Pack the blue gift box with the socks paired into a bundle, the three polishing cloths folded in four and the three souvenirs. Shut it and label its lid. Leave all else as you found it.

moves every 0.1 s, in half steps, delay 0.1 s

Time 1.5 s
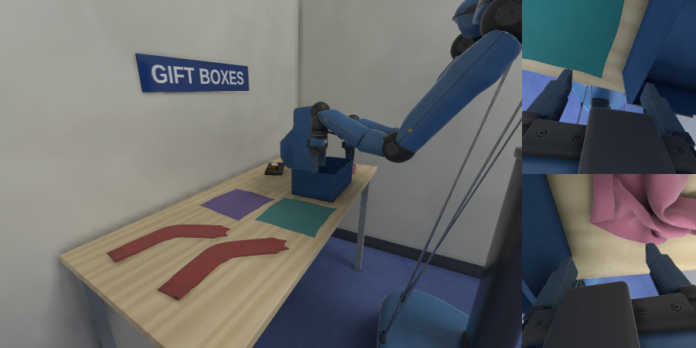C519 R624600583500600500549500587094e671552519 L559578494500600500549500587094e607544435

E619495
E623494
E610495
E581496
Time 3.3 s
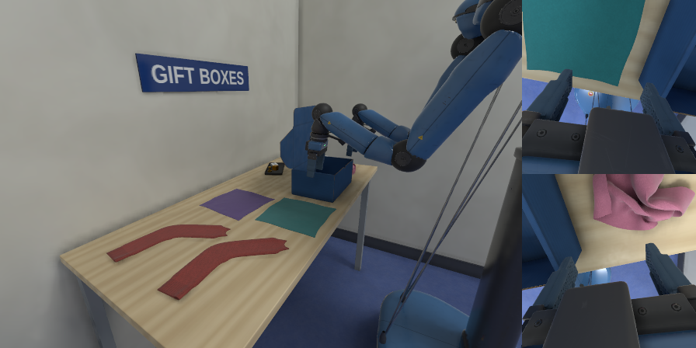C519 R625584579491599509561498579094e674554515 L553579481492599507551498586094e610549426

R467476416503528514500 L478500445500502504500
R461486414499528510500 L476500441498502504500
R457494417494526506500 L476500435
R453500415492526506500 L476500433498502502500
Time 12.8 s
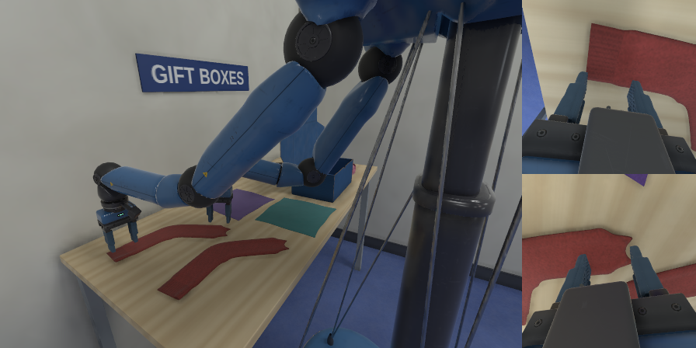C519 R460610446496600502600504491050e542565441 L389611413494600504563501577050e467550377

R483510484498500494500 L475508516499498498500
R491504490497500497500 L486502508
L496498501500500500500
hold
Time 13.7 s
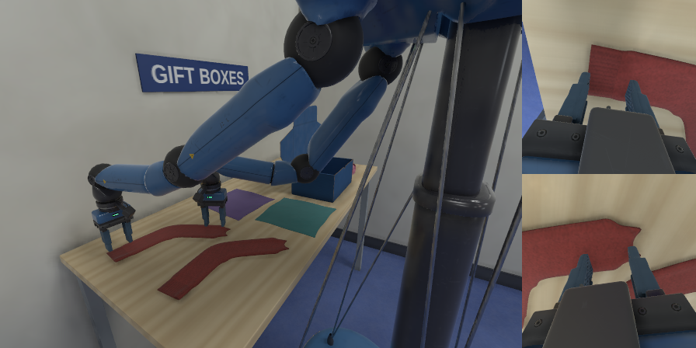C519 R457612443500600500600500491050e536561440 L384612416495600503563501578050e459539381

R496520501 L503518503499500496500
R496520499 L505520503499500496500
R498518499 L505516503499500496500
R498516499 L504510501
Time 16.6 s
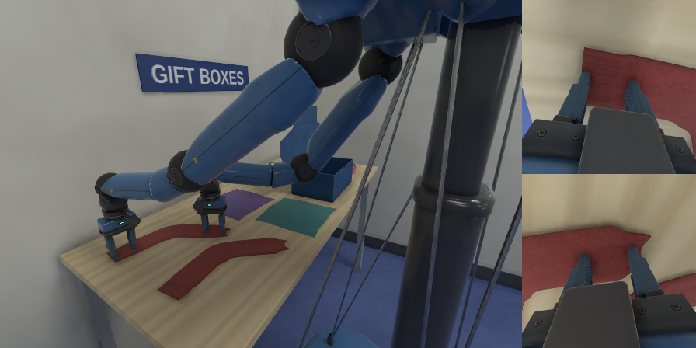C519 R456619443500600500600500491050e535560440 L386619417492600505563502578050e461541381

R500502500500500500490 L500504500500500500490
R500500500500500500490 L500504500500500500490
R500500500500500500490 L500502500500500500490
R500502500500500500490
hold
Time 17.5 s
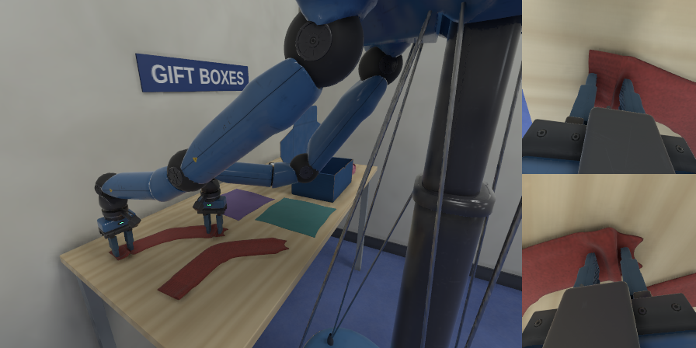C519 R456619443500600500600500491032e535561440 L386619417492600505563501578032e460541381

hold
R500500500500500500492 L499502498500500500492
hold
hold
hold
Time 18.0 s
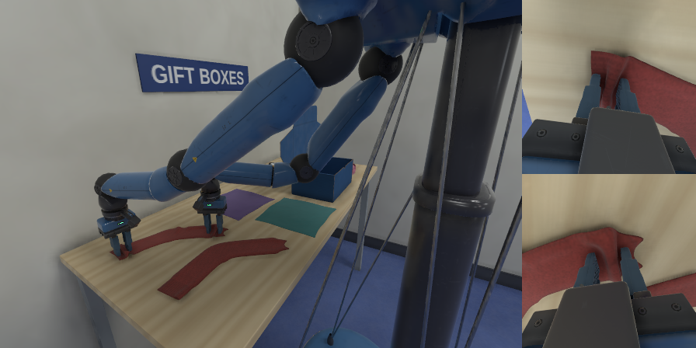C519 R456619443500600500600500491032e535561440 L385619417492600505563501578024e460541381

R500500500500500500491 L500502500498500501490
L500502500498500501490
L500502500500500500500
hold
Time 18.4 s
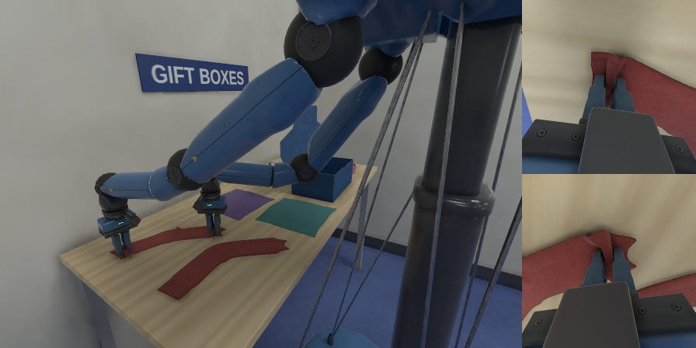C519 R456619443500600500600500491015e536561440 L386619417492600504563502578014e460541381

hold
R500502500500500500494 L500502500500500500494
hold
hold
hold
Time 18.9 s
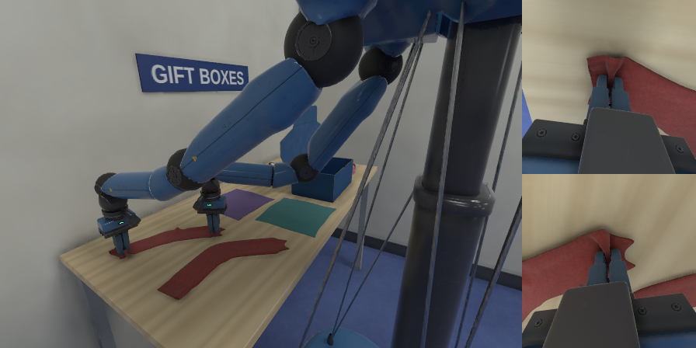C519 R456619443499600500600501491008e536561440 L386619417492600504563502578008e460541381

R500500500501500498495
hold
R500500500500500500500
hold
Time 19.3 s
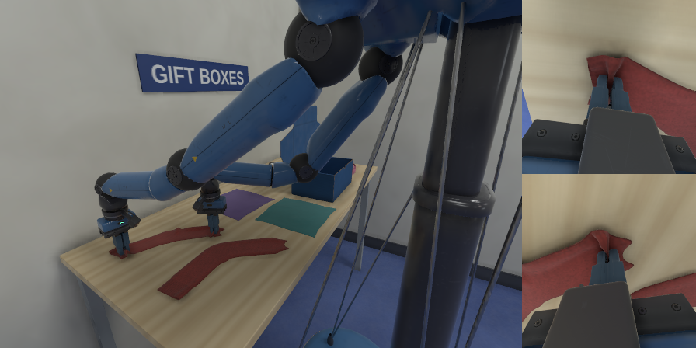C519 R456619443500600500600500491003e535560440 L386619417492600504563502578008e460541381

hold
hold
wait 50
R502484499 L501486498501500502500
R504466499501498502500 L505468496
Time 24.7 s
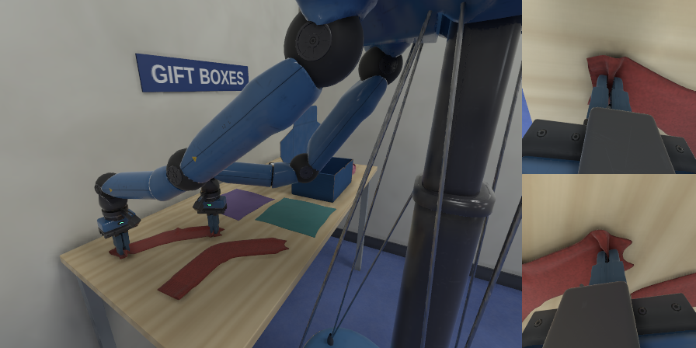C519 R456619443500600500600500491003e535560440 L386619417492600504563502578008e460541381

R505454496499498504500 L508456498501500502495
R507452496 L508452498
R507458496501498502500 L510456497
R509464495501498502500 L512464497
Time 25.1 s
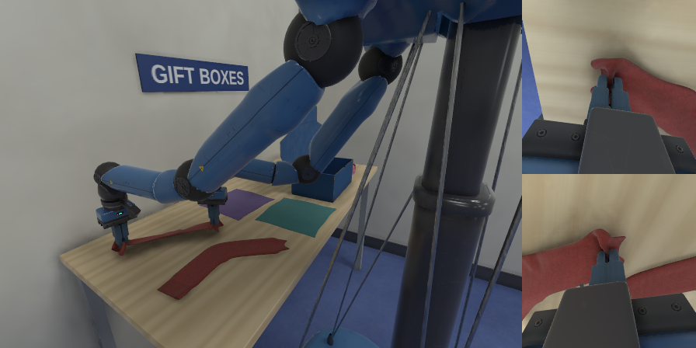C519 R457609442498600500600502492003e537562440 L387609416491599505563502578007e464546379

R515474495501496502500 L521474492500498500500
R525480493501494504500 L536482487502496499500
R539484491501494504500 L553484480502494499500
R549484490501494502500 L567484474500494500500
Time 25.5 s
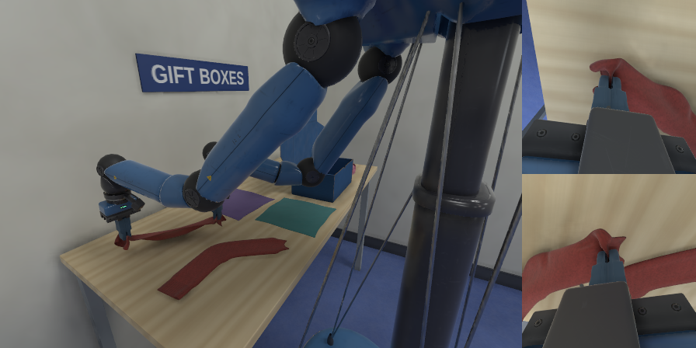C519 R461604441495600500600505496003e541564439 L393604414491599506561501579003e469552377

R557486489499494502500 L581486470499494498500
R564486489499494502500 L590488465499492498500
R567488488500494506500 L594490464499494498500
R569490486501494510500 L593490462499494498500
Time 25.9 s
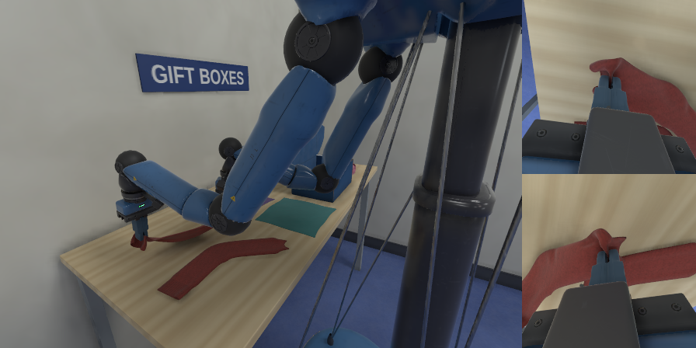C519 R474600439492600500600508500003e551570438 L411601407490599505557501582003e483564371

R566492484501494510500 L589492463500494500500
R561494486501494510500 L583494465503494503500
R552496485500494508500 L571498471504494505500
R543500483501494504500 L557500475504492505500
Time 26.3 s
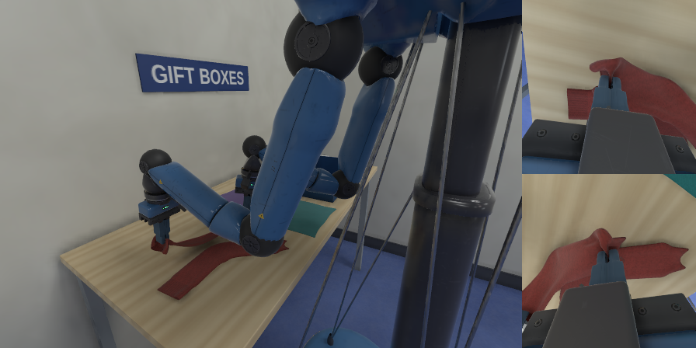C519 R488599435484599500599516505003e568575438 L430599399488599507554501584003e500572363

R534506480500494500500 L543506475
R524510476499496496500 L530512474499496498500
R517516474500498492500 L522518475498496494500
R514522471501498489500 L517522474496496493500
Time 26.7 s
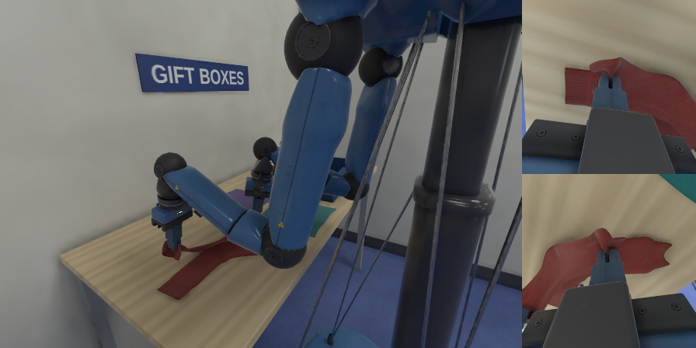C519 R494600431484599499598516508003e576576437 L438600394486599507551501586003e511575357

R512522471500496492500 L513520475
R510516476499496496500 L511516480499498496500
R505508488 L507508489499498498500
R501502498
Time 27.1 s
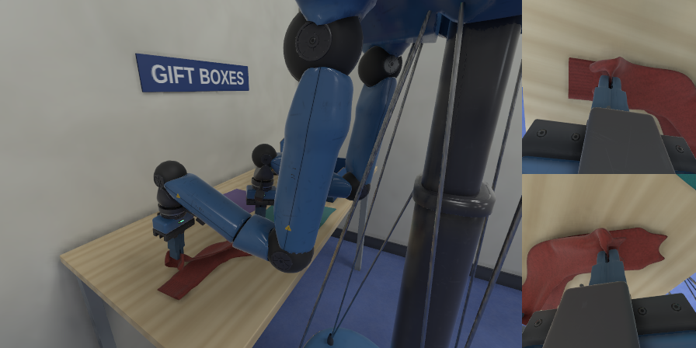C519 R497604425490599499599510510003e576576436 L441605389490599505549500587003e514576355

R500500500
hold
R502500499 L499502498
R510508493501498498500 L503510489499498498500
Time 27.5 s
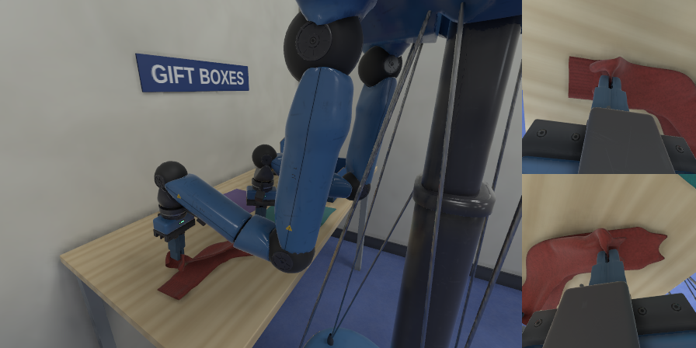C519 R497605425489599499599511510003e576576436 L441605389490599505549501587003e515576355

R519518486501498496500 L508518479499498496500
R524524482500500494500 L509524472498500494500
R525526480500500494500 L508526471496500495500
R522526481500498494500 L507526475496500495500
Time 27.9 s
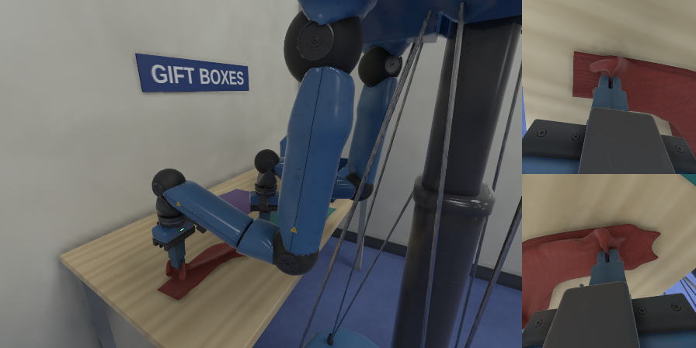C519 R501608422492600499599508511003e579577436 L443608385493600504549500587003e516576354

R514526485500498494500 L508524483496500495500
R502524491500500494500 L508524493496500495500
R492522494501500496500 L509522503
R490518495501500496500 L511518507499500496500
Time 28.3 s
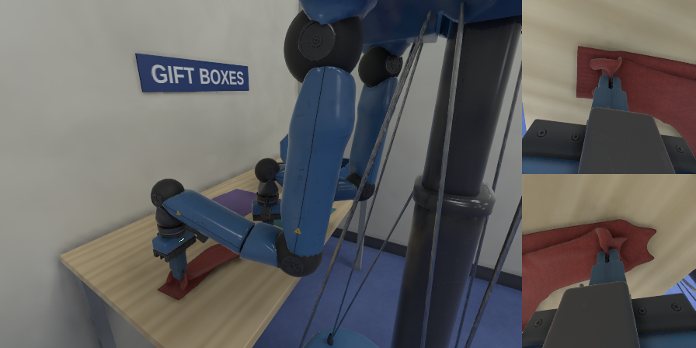C519 R503614419498600500599502511003e580577436 L445615381497600501549500587003e518577353

R491516497499500496500 L509516508499500496500
R496512499 L504512505
R498506501500500500510 L501508502499500498510
R500502500502500499507 L500504500500500500507
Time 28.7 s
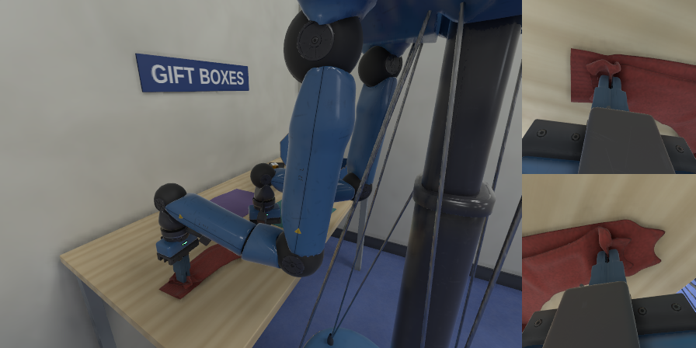C519 R502618418500600500599500511003e578576436 L446618382499600500549500587003e519577353

R502500499500500500515 L499502498500500500515
R504500501 L499502496
R506500500500500500518 L498502494500498500518
R509500502 L496500493
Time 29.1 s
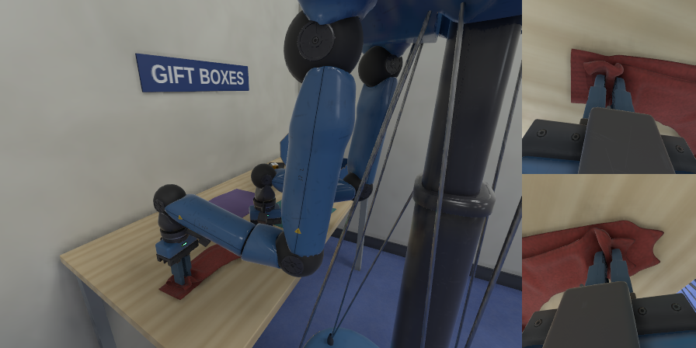C519 R502618419500600500599500511010e578577436 L445618382499600500549500587011e518577353

R513500502500500500526 L495498491500500500522
R513500502 L495498489
R513500500500500500509 L494500487500500500509
R513500500 L494500487
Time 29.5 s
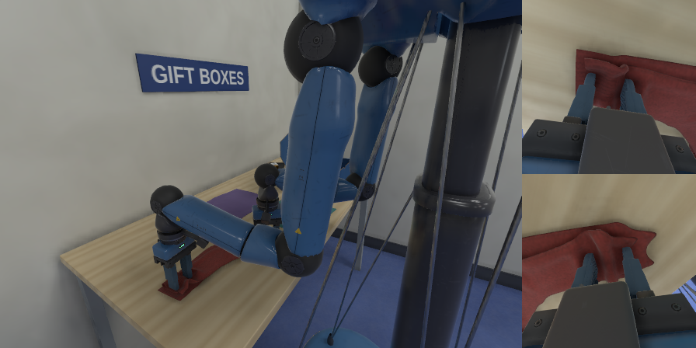C519 R505618419500600500599500511043e580577436 L444618380499600500549500587043e518577353

R513500500500500500509 L495500489500500500509
R511500501 L495500491
R509500502 L496500493
hold
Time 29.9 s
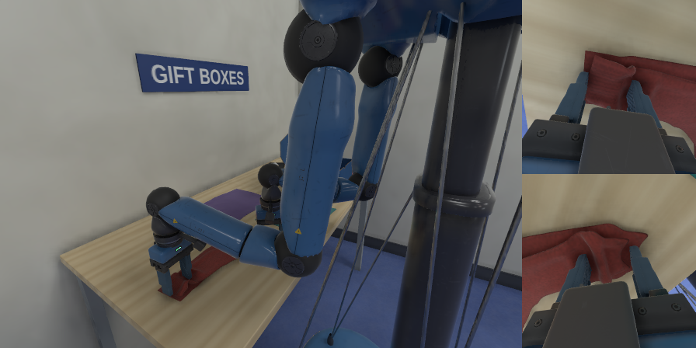C519 R507618419500600500599500511054e583577437 L443618377499600500548500587054e518577352

hold
hold
R500502500501500502500 L498484499
R500504500499500504500 L497468497
R500504500500500506500 L497462497501500504500
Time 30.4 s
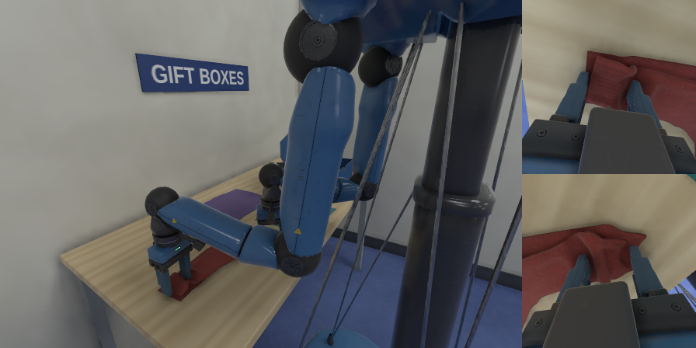C519 R507618419499600500599501511054e584577437 L443617377499600500549500587054e517577353

R500504500500500506491 L495466497502500508503
R498502499 L489472499502500508500
R493502498500500500482 L482478501502500506505
R491502498 L468482505502500506500
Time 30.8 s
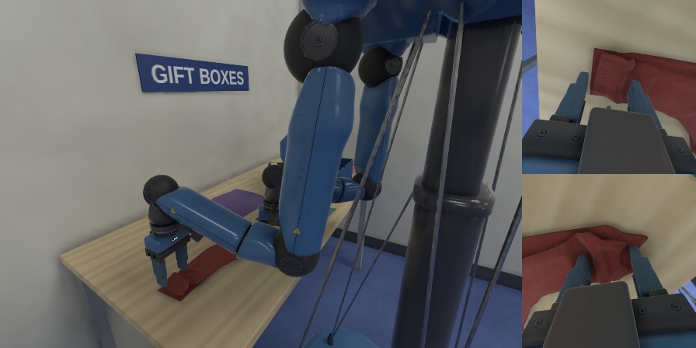C519 R507619419495600500599505511054e586577438 L441609377495600502549501587057e516576353

R492500500500500500474 L459484508501500504503
R494502500499500498500 L451484512
R494502500499500498490 L448484513501500498500
R492500500 L448486513
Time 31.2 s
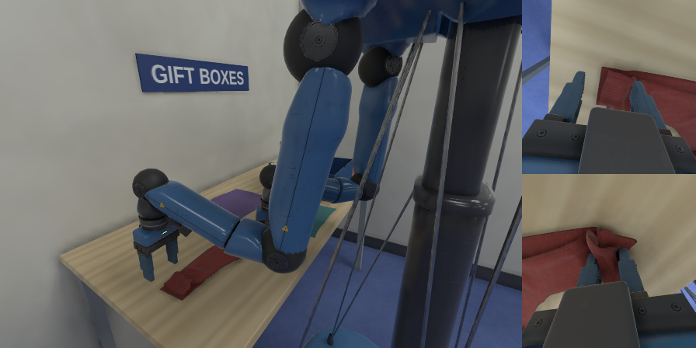C519 R506619419496600500599504511027e584577437 L433606378492600503549502587062e509575355

R491502498501500498491 L450488515500500500505
R491502498 L454490514500500500500
R494502500499500498500 L460490512500500500503
R494502500499500498500 L469492509
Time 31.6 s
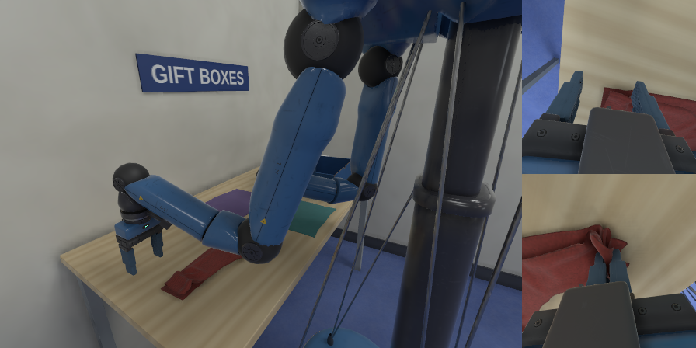C519 R504619419497600500599503511008e581577437 L422603381494600503548500587067e498572358

R494502500 L481496506501500502500
R494502500 L490498503
hold
hold
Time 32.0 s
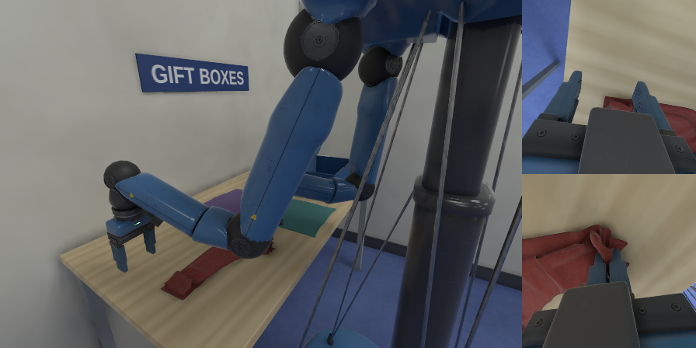C519 R503619419498600500599502511008e580577436 L417602383493600503548501587070e493570359

hold
hold
R498486499501492498500 L502496479501498502500
R494468495501486496500 L501494456499494502500
R489458493498484501500 L502490443499492504500
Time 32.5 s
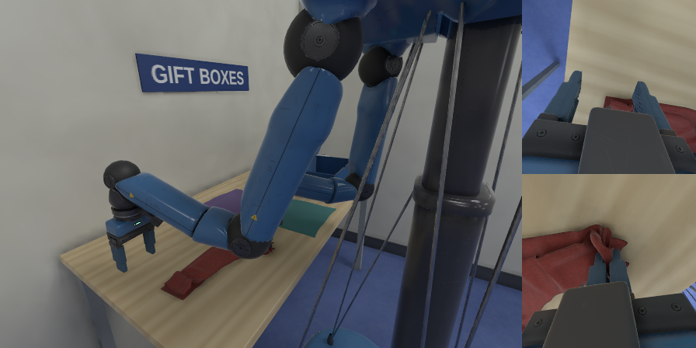C519 R502618419499600500599501513008e579577436 L417602381493600503548501588070e494571359

R485458490498482507500 L503490439499494504500
R480458487499482511500 L505488434497494505500
R476458482500484513500 L505486432498494507500
R469460480497484511500 L504488430498494507500
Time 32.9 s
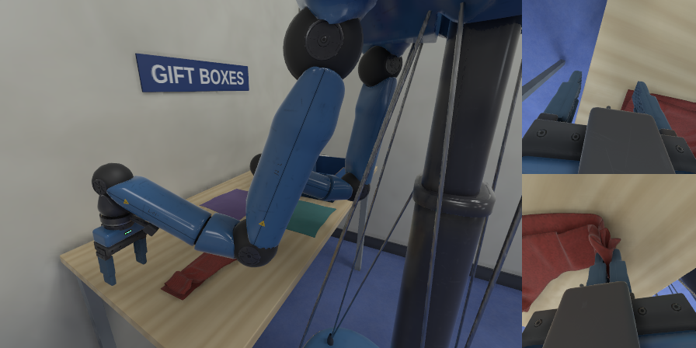C519 R499609416495600499596505526008e575576435 L418600368489599502543503590070e497572355

R465462479498482509500 L502490430497492505500
R462466476498482509500 L503490432498492507500
R457470473498484509500 L503488434498494507500
R454476470500484506500 L503490441497494503500
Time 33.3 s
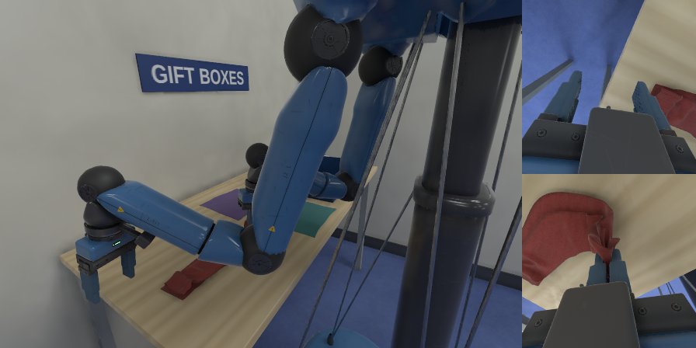C519 R492601413488599497592512537008e569575433 L418597354485599500539506592070e500573350

R454480470503484503500 L503490447496492501500
R452484471502484499500 L501492456497492503500
R449488469503482495500 L500494465497494503500
R449494467504482493500 L500496479
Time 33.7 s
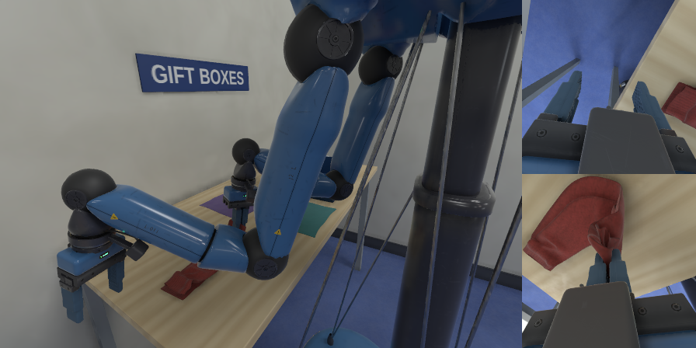C519 R481596405486599496586515549008e558572429 L419595341481598498533509594070e501574348

R450498467505484490500
R451504469505484488495
R452510471505482488500
R454516472503482491500
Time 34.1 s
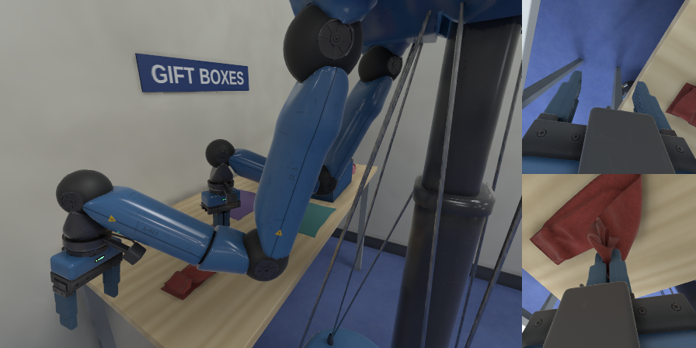C519 R471596399493600498580507559008e544565423 L419595338481598496532510594070e501574347

R459518473502484493500
R461524474501484498500
R464528477500482500500
R469532480500482500500
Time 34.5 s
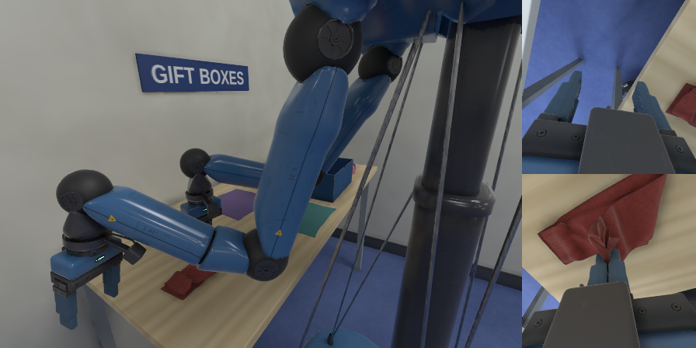C519 R460600392500600500571500570006e534557419 L419595338481598496532510594070e501574347

R472534483500484500500
R477536486499484502500
R482538489499482502500
R489538493500482500500
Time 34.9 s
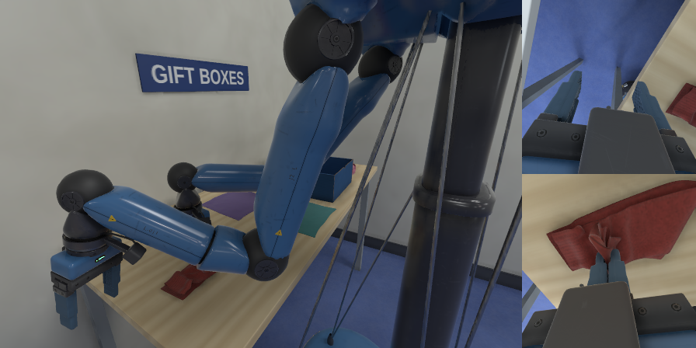C519 R453608388500600500562500579006e528551416 L419595338481598496532510594070e501574347

R493532496500484500500
R498520499499490502500
hold
hold
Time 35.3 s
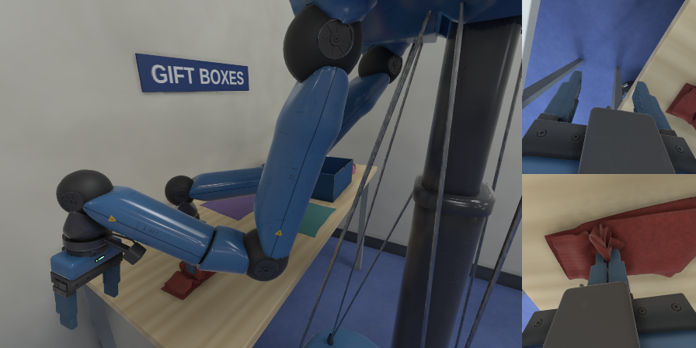C519 R452615387500600500553500585006e526549415 L419595338481598496532510594070e501574347

hold
R499498498500500500508
R499496496502500499519
R496496495
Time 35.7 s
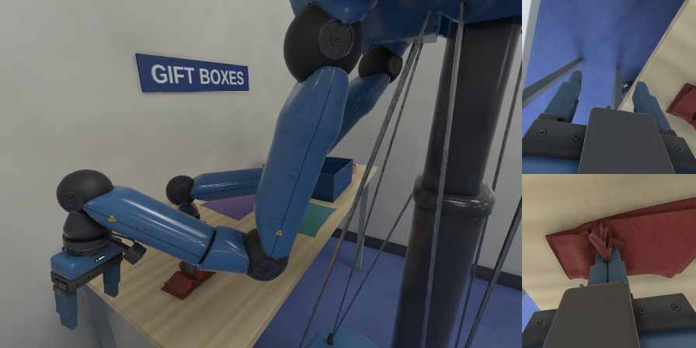C519 R452615387500600500553500585006e526549415 L419595338481598496532510594070e501574347

R495496491500498500530
R494496487
R494496485500500500522
R495498489
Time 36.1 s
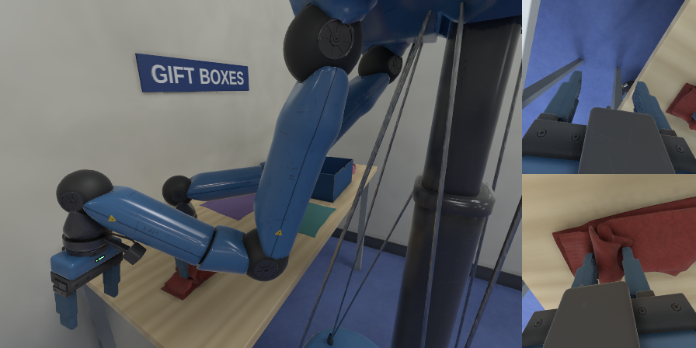C519 R450614385500600500552500585043e525547414 L419595338481598496532510594070e501574347

hold
hold
hold
R501486502500500500503
R502472501500500500505
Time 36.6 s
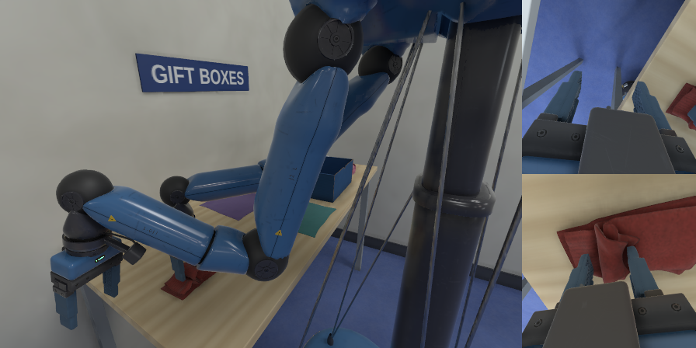C519 R450614384500600500552500585048e524546413 L419595338481598496532510594070e501574347

R503468503
R503468503500500500503
R503472503
R506480505
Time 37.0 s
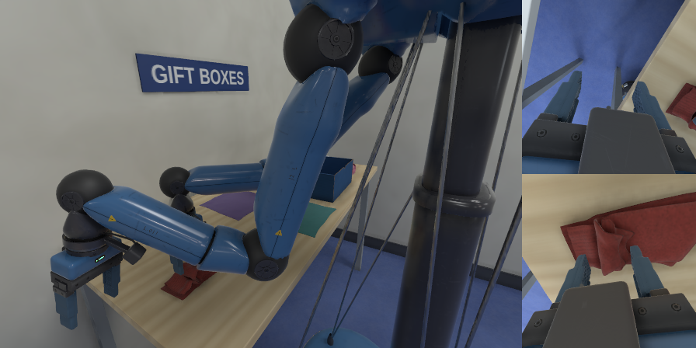C519 R450607384500600500552500585056e525547413 L419595338481598496532510594070e501574347

R510492512498504501500
R512498519496510501503
R519502528496512501500
R525504534497512503500
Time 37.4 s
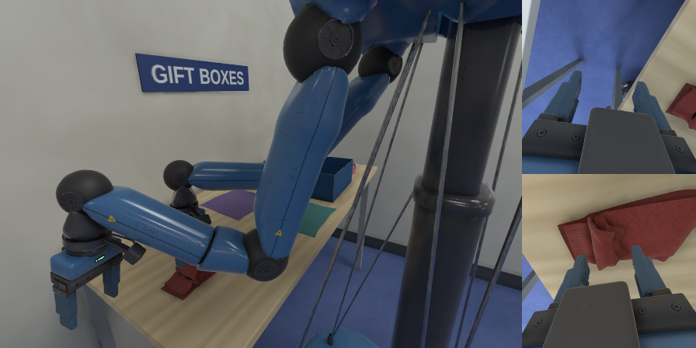C519 R452605387499600499556501583059e527550416 L419595338481598496532510594070e501574347

R530504543497512503500
R531504549497512503500
R534506550497512503500
R534506550497512503504
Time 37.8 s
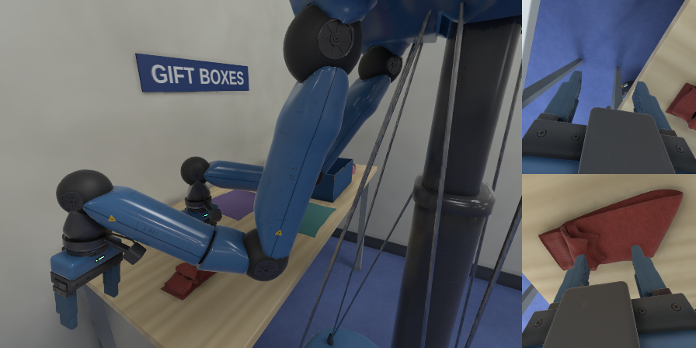C519 R458606396496600496563505578059e536559422 L419595338481598496532510594070e501574347

R531504549496512501500
R528504546496510501505
R523504537497510503500
R519504528499510502500
